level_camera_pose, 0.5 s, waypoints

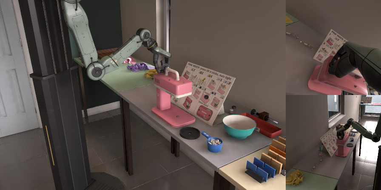R 101 478 1537, -1 100 0, 93 1 37, 9, tips 19 37 148, 21 76 149, 8 53 86, -13 48 76. Base. Camera 1549, -1 39 92, 100 3 0
R525620634499600500593501537009t500500500i500500500m500500500r500500500 B500500500

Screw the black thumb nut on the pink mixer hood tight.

R525620635500600500594500466000t501505499i500496499m500500493r500501495
